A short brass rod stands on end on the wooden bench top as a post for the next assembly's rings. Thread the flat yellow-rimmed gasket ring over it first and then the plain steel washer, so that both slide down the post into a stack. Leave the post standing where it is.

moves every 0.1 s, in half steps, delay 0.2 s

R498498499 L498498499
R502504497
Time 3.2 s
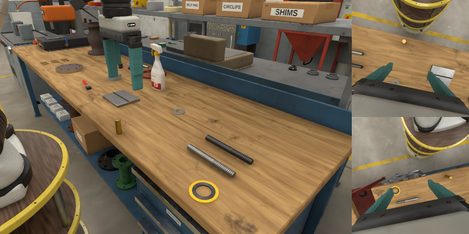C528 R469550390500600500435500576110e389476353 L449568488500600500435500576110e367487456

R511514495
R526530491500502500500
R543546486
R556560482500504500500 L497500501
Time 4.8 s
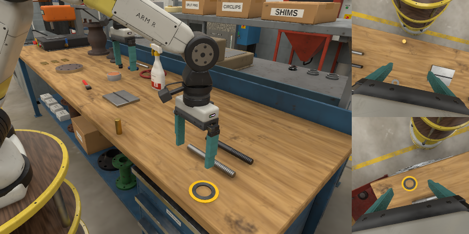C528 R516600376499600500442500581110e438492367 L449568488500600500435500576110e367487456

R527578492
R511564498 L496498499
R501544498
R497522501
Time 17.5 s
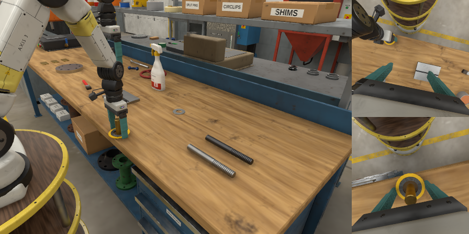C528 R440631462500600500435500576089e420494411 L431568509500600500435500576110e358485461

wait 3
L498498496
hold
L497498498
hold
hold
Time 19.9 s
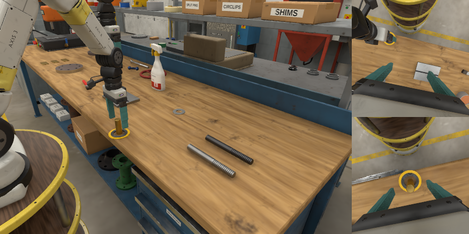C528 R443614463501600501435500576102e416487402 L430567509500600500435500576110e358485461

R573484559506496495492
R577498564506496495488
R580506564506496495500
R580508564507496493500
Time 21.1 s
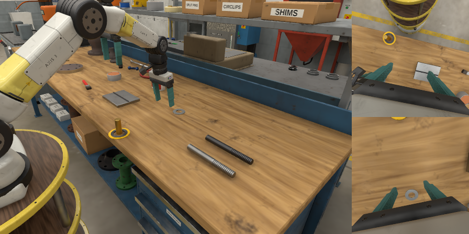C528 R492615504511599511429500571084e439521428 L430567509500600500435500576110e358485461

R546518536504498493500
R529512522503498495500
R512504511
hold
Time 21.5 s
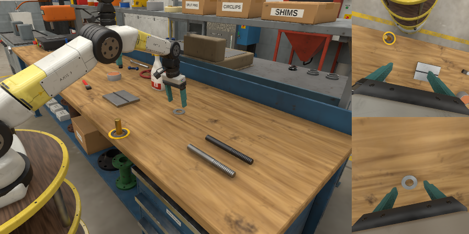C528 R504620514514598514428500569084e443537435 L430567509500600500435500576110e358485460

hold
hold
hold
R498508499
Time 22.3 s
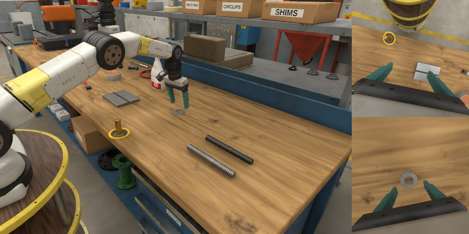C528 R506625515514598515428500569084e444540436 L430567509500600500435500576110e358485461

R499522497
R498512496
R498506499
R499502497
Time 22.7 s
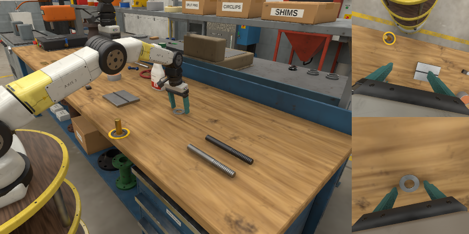C528 R506631515514598515428500569084e444543437 L430567509500600500435500576110e358485461

hold
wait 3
R499502497
R499502497500500500460
R499502497500500500460
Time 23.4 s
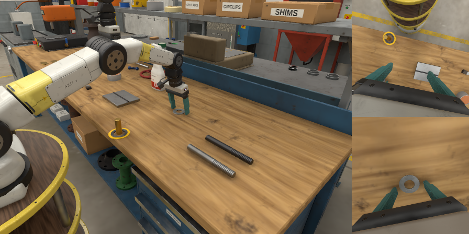C528 R506631516514598515428500569084e445543436 L430567509500600500435500576110e358485461

R497502498500500500460
hold
hold
R499504497501500498460
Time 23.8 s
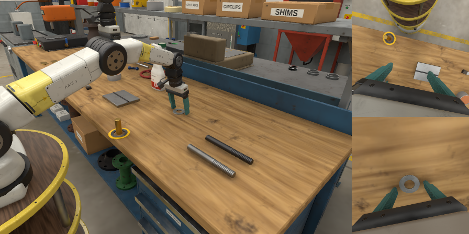C528 R506631515514598515428499569062e445543436 L430567509500600500435500576110e358485461

R497504501499500497490
R497504498498500499490
R497504498500500500490
hold
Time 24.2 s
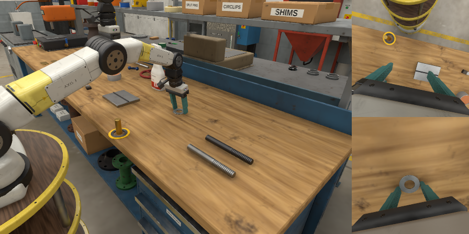C528 R506631515515598515428500569062e445543436 L430567509500600500435500576110e358485461

hold
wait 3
R497490498
R497472498
R493442496
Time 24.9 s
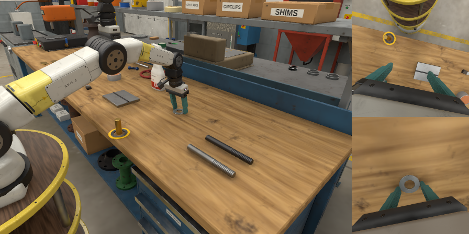C528 R506631515514598515428500569062e445542436 L430567509500600500435500576110e358485461

R488420489
R476414479
R461422469
R442440453
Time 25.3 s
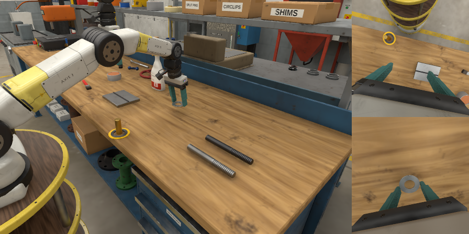C528 R504616513515598516428500569062e442531433 L430567509500600500435500576110e358485460

R429458440
R421478434
R417490434
R416498431
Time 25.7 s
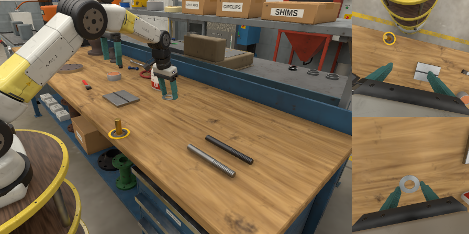C528 R489607502515598516428500569062e433509421 L430567509500600500435500576110e358485461

R416498431
R416498431
R416498431
R416498431
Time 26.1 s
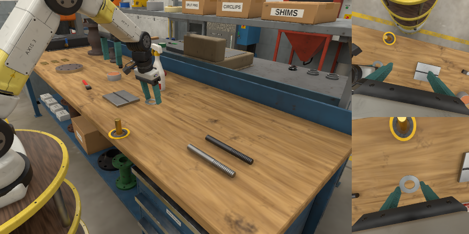C528 R471606487515598516428500569062e423495410 L430567509500600500435500576110e358485461

R415498433
R420498436
R430498443
R449498458
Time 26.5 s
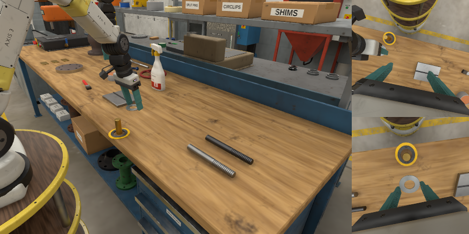C528 R453606472515598516428500569062e413485399 L430567509500600500435500576110e358485461

R467498473
R483500486
hold
R499498497
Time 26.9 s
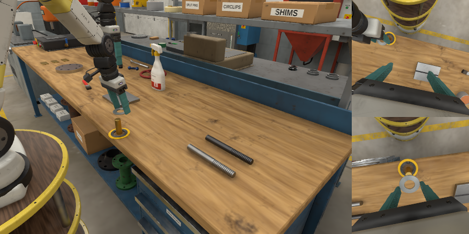C528 R445607466515598515428500569062e409482394 L430567509500600500435500576110e358485461

hold
hold
hold
R493506493
R485516487
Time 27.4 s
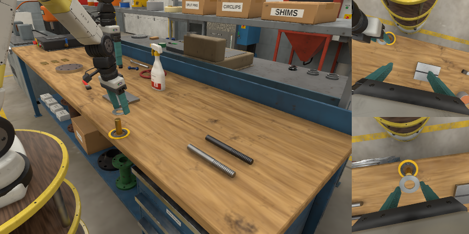C528 R445606466515598515428500569062e409482394 L430567509500600500435500576110e358485461

R485522487
R486526488
R492528494
R495528497
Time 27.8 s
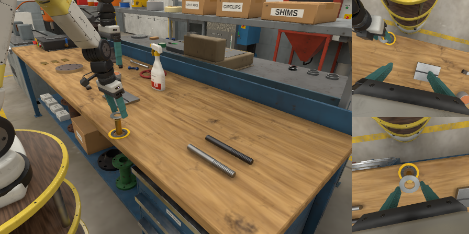C528 R442612464515598515428500569062e408482395 L430567509500600500435500576110e358485461

R498532499
R498538499
R499548497
R499550497
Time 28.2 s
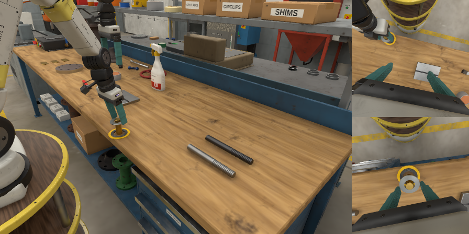C528 R442619464514598515428500569062e410485401 L430567509500600500435500576110e358485461

R499540497
R499528497
R497518498
R498510499
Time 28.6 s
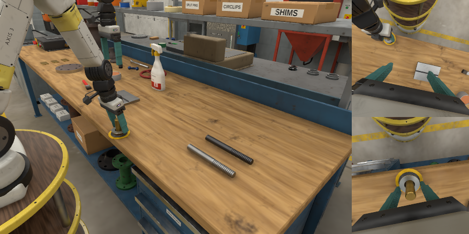C528 R442628463514598515428500569062e412489408 L430567509500600500435500576110e358485461

hold
hold
R498498499
hold
R498500499500500500513
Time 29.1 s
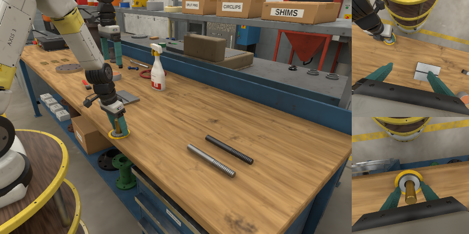C528 R442630464515598515428500569062e412489409 L430567509500600500435500576110e358485461

hold
hold
hold
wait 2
R499496497
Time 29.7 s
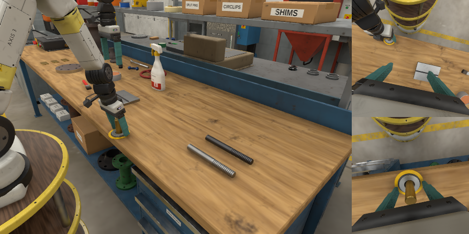C528 R442630464514598515428500569075e412489409 L430567509500600500435500576110e358485461

R499484497
R498470499e504490476
R498448499e501482460
R499428497
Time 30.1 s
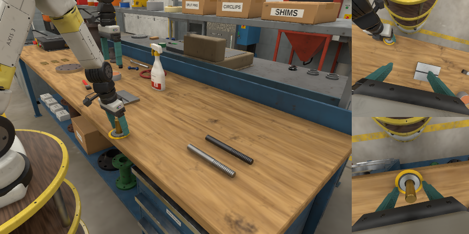C528 R442625464515598515428500569075e412488407 L430567509500600500435500576110e358485461

R498416496
R494414491
R485418475
R475424462
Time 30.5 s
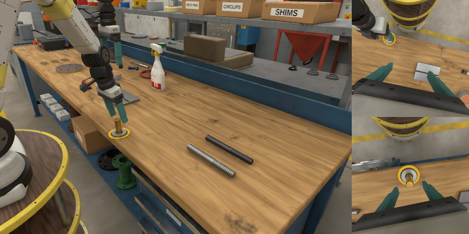C528 R442610463515598515428500569075e408482393 L430567509500600500435500576110e358485461

R467438449
R463454444
R471470454
R480484469
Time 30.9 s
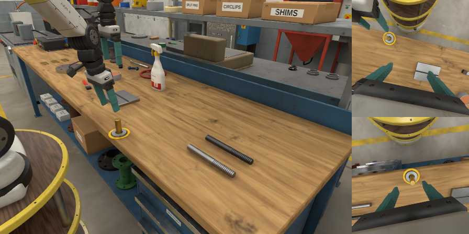C528 R435596453515598516428500569075e401477375 L430567509500600500435500576110e358485461

R488494485
hold
hold
R498498499
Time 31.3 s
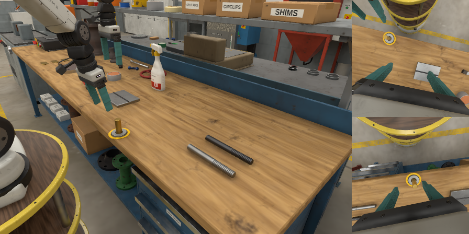C528 R433594449515598515428500569075e399476370 L430567509500600500435500576110e358485461

hold
hold
hold
hold
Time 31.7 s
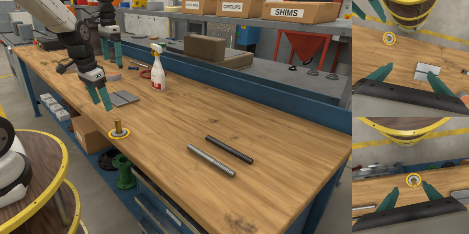C528 R433594449515598515428500569075e399476370 L430567509500600500435500576110e358485461

hold
hold
hold
hold
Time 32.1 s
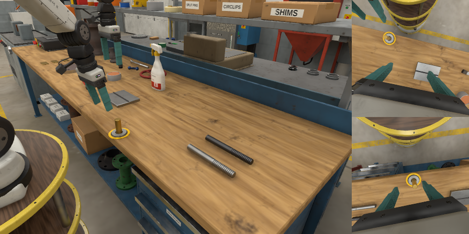C528 R433594449515598515428500569075e399476370 L430567509500600500435500576110e358485461

done
